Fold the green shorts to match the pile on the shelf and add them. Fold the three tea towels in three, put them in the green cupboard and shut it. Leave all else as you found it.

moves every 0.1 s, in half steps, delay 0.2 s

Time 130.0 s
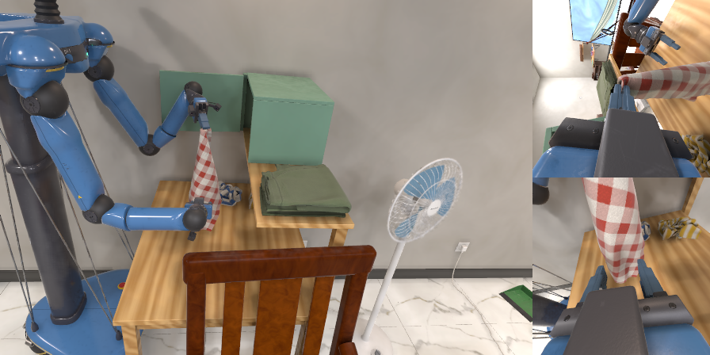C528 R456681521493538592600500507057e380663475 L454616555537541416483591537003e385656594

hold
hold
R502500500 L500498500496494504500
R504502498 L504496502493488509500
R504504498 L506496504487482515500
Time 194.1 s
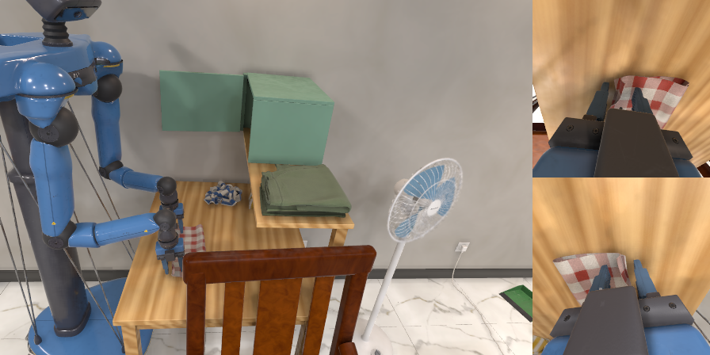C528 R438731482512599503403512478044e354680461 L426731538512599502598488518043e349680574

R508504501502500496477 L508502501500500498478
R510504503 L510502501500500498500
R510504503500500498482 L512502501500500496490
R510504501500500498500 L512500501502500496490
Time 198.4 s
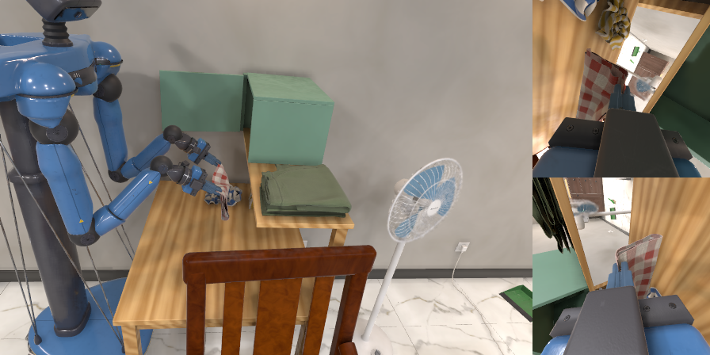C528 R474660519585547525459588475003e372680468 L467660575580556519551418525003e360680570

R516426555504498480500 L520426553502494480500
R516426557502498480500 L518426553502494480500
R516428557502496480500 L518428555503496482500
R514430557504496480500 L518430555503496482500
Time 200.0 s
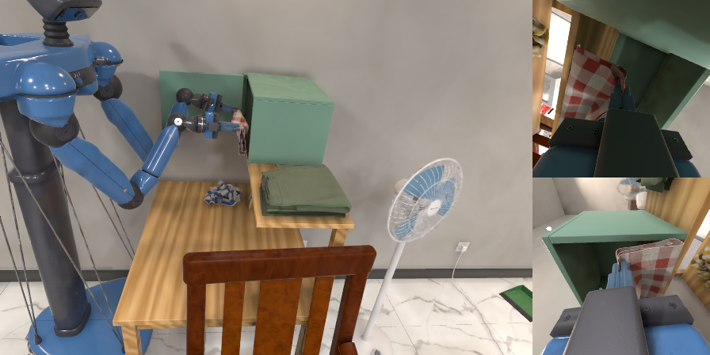C528 R485613564597505524499598482003e395666504 L479613617594522527516404522003e392671587

hold
hold
hold
hold
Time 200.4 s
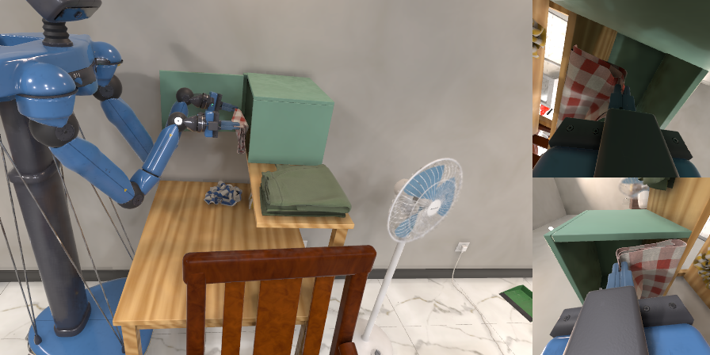C528 R485612564597505525499598482003e395666503 L479612617594522527516404522003e392671587

R506500506500502500500 L506498506
R517500513500504500500 L517498513
R528498522500506500500 L528500520500500498500
R536498527500508500500 L536500525500500496500
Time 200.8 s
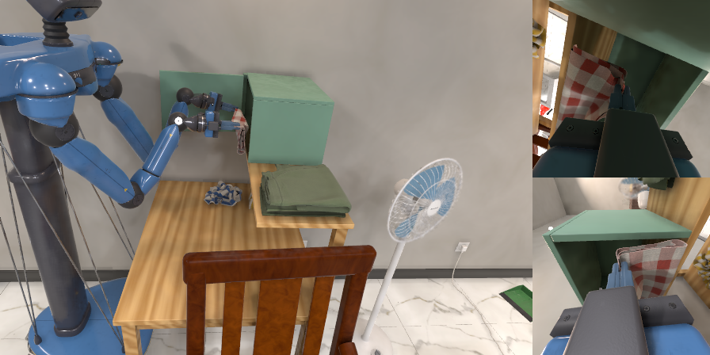C528 R485613564597505524499598482003e395665504 L479612618594522527516404522003e392671587

R548500526500508498500 L548500526
R560502524500508498500 L560500524502500498500
R566502519500508498500 L566500519502502496500
R567502517500508498500 L567502515
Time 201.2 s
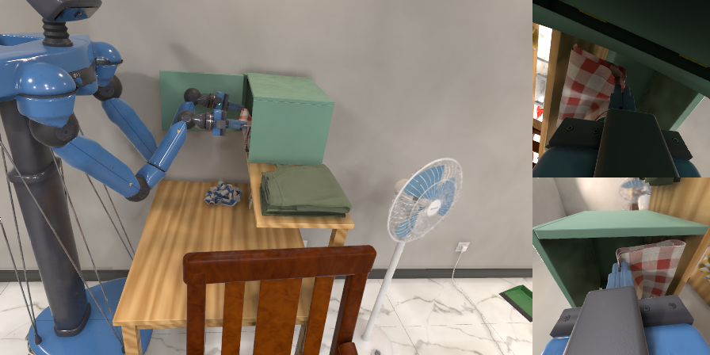C528 R494613570598505518499598482003e399661509 L488613623594521527515404523003e395669590

R569502515500506498500 L569502513500502498500
R571502513502504500500 L571502513
R573502511 L573502511500502500500
R573504511500500500500 L573502509
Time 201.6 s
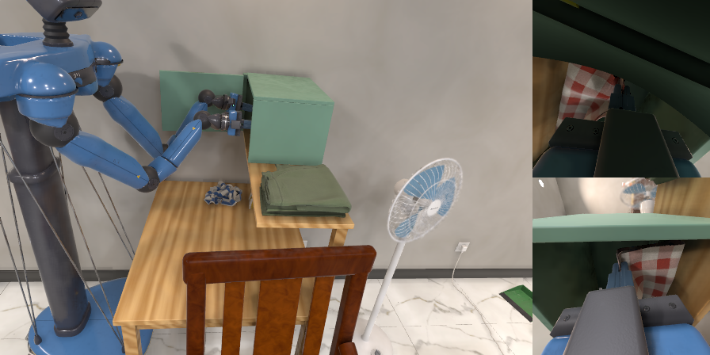C528 R509613574599504512499598482003e407653514 L503613627595519526514403522003e402664592

R569506509 L569504509500502500500
R563506507500502502500 L563506507
R555508506 L555508506
R546510505500500502500 L546510505
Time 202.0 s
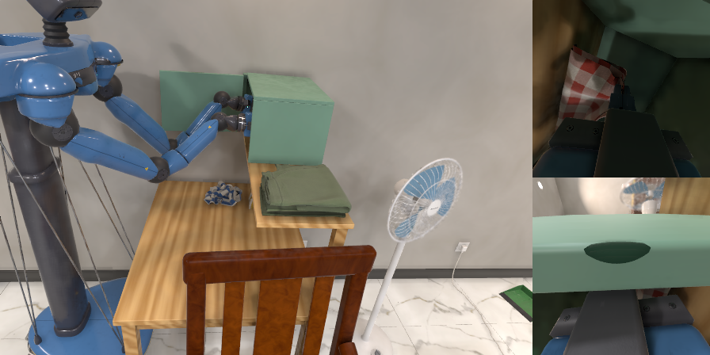C528 R525614576599504511498598482003e416643517 L519614629595520524515404522003e410658593

R542514505500498504500 L540512505500500502500
R536516503498498506500 L536516505500500504500
R520520502499500510500 L520520502498500506500
R500524502499500512500 L500524498497500510500
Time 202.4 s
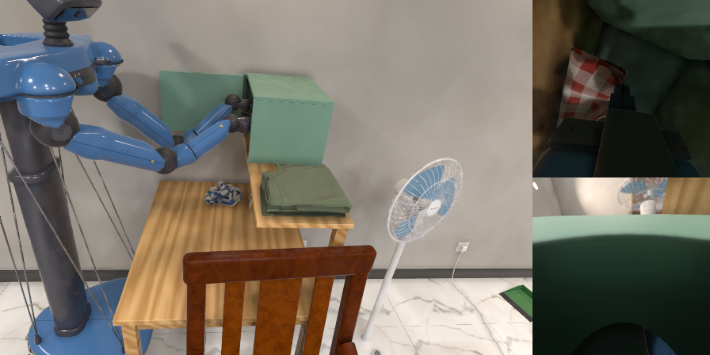C528 R538617578599506511495598482003e424633518 L532617631595521524516404522003e417652594

R486524499499500512500 L488524497497500512500
R480524498499500510500 L482524497497500510500
R476526496499500512500 L476526498497500510500
R473530494499500514500 L472528498497498512500
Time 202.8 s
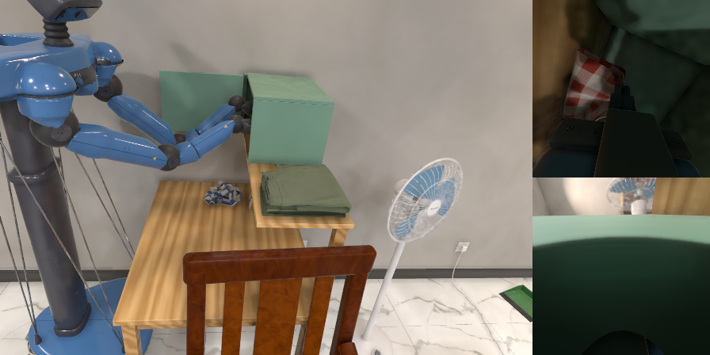C528 R538622578598514511488598481003e424633518 L533622631593528524522405523003e417652594

R471530494499500512500 L470530498497498514500
R471530494499500512500 L470530498497498514500
R469530492497500514500 L470530498497498514500
R469528492499500514500 L470528496497500512500
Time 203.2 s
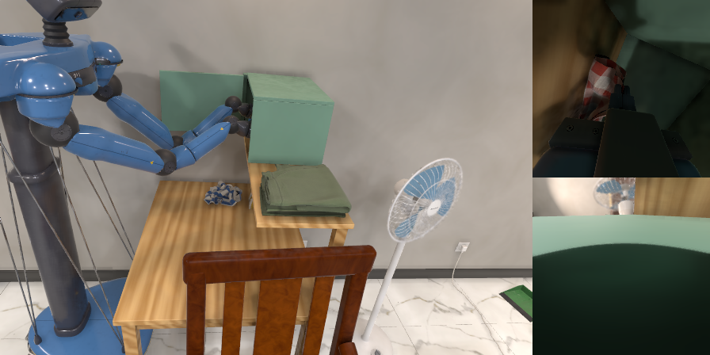C528 R533629577597523511479596481003e421638517 L527628630590537524530408526003e414655593

R469526494501502512500 L470526496497500512500
R471524494501502512500 L470526498499500512500
R469524492503502514500 L470524498501500512500
R469522492503502514500 L470522496501500512500
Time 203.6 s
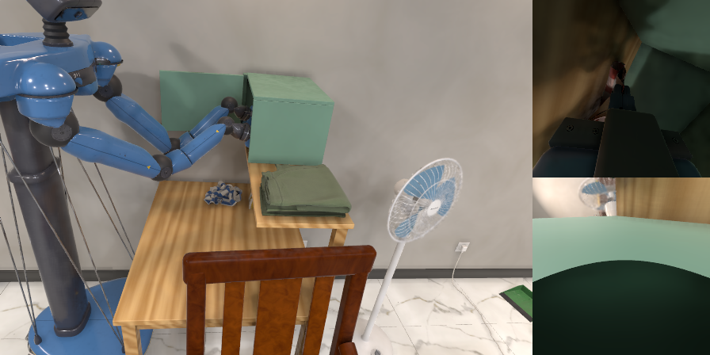C528 R526635576594533510469593480003e418642516 L520635630586546523539412528003e411658593

R471520492503502512500 L470518496501502510500
R473518492503502512500 L472516498503502510500
R475514494503502510500 L476514498503500510500
R477510494505504508500 L480512498503500508500
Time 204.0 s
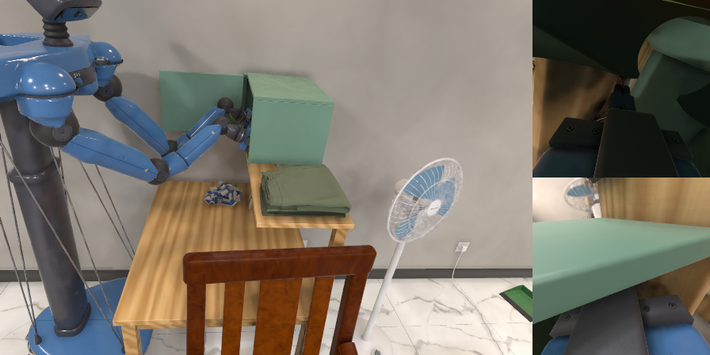C528 R519640574590542510460590483003e415646515 L513640629582553523546416527003e408660592

R479510494505504508500 L480510498502502506500
R482508495503502508500 L480508498502502506500
R484506495502502506500 L482506499
R488504497502502504500 L488504499500500504500
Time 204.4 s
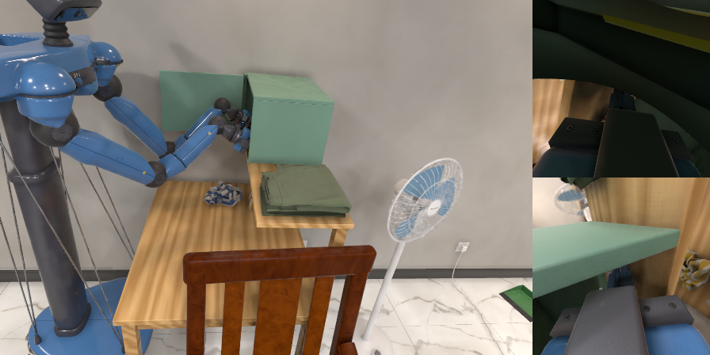C528 R514643573588548509454588486003e413648514 L508643629579557524552418525003e406662592

R494502498 L494504500
L498500500
hold
hold
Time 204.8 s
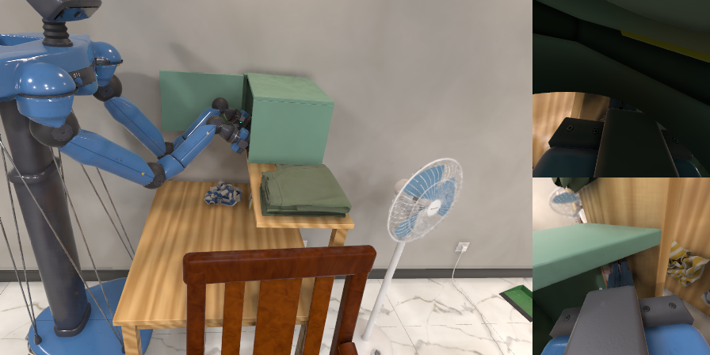C528 R512644572586550509451586488003e412649514 L505644629577559524554419524003e405663592

R498500498500500500510 L498498500502500500510
R496498498500500500514 L496496500502500500514
R494494498 L494494498500500500500
R488496499500500502513 L490492497498500500513
R480500498498500502500 L484498495
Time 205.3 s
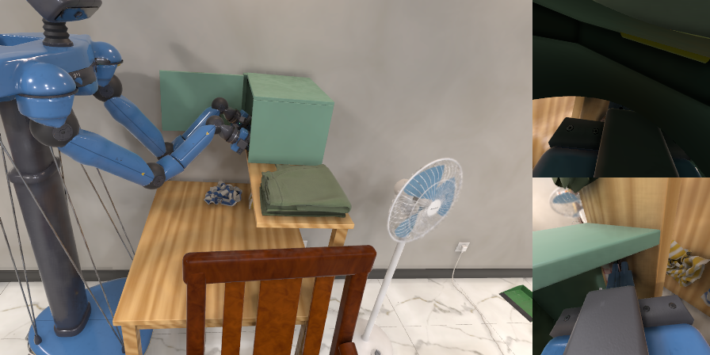C528 R512644572586549509452587488008e412650514 L505644629577559524554419524008e405663592

R474502498498498502504 L477498494500500500503
R470500496498498500500 L469494492
R463498495496498500503 L465494491498500500500
R459498493496498500500 L465494491498502498500
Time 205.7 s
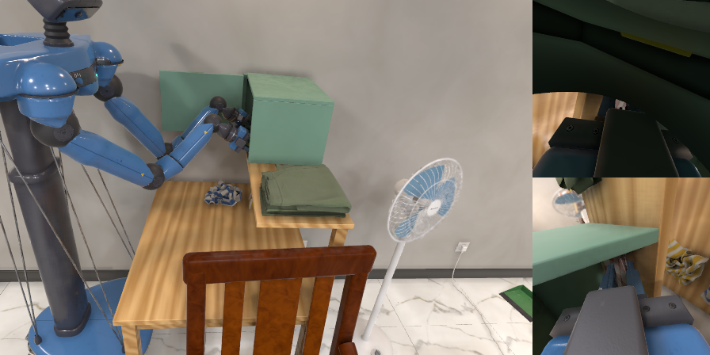C528 R509642571587549510452587488021e411651513 L503642628578558524553419524022e404664591

R459500491498498500503 L463496489498500498504
R453504485498496502500 L453498483498498500500
R442510480498494502504 L444500480498498502503
R438518479498492504500 L440508478498498502500
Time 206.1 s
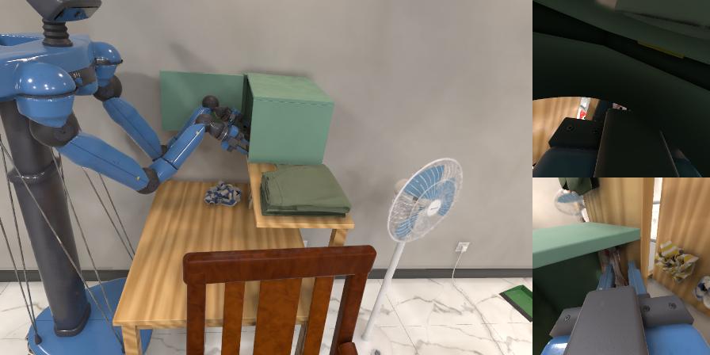C528 R501642570587548510453587486026e406655512 L494641626579557523552418525027e399667590

R442522480500494506503 L442516480500500504503
R451538486507500516500 L447534486507506510500
R457552493516504523500 L453552489511514513503
R462560497520506525500 L457564493513518515500
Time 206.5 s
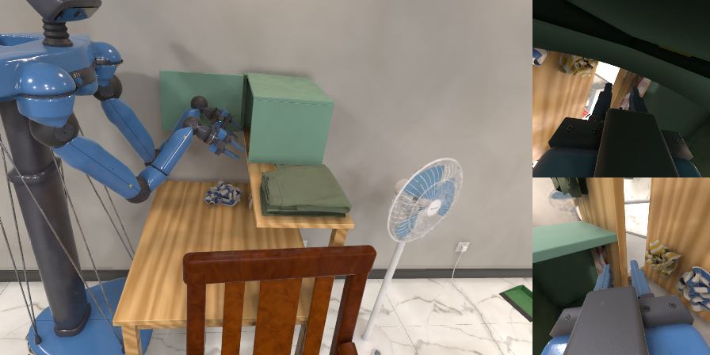C528 R487646565584552514450585484033e398664505 L480644621577559524554420524033e389673586

R464566499520506527505 L458568495515518515500
R464566499520506527500 L457568493515516515500
R462566499518504525500 L457568493515516515505
R458566507518502525500 L456568497513514515500
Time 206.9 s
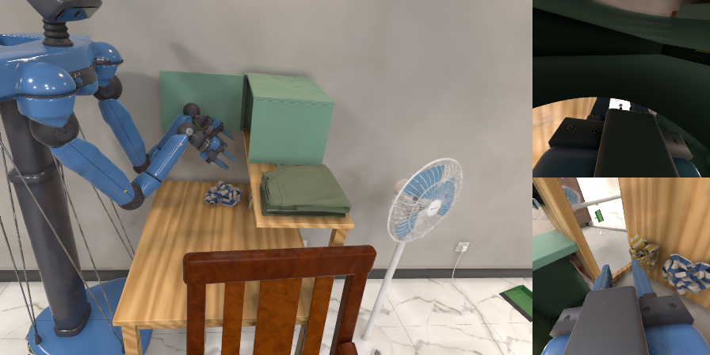C528 R479658565575563519436577497038e395667501 L472657620573565521564424510036e379676583

R457566515520500527504 L454568499509508517500
R454570526520496527500 L454570501505502518500
R450572534518492525500 L454572503501498518500
R447570538518490525500 L452570504499496518500
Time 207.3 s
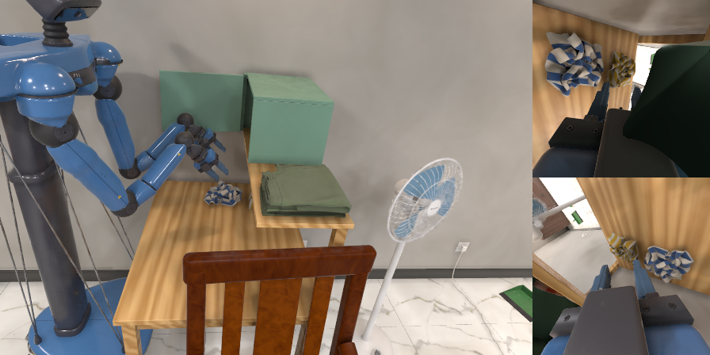C528 R470673566562573528422562509042e391671496 L462672619567571520573432496041e367679577

R447568540520490525500 L452570504501496518503
R449568538520490525500 L454568503501496518500
R451564538518490523500 L456562503499496516500
R457556537515490519500 L462554503499498514500
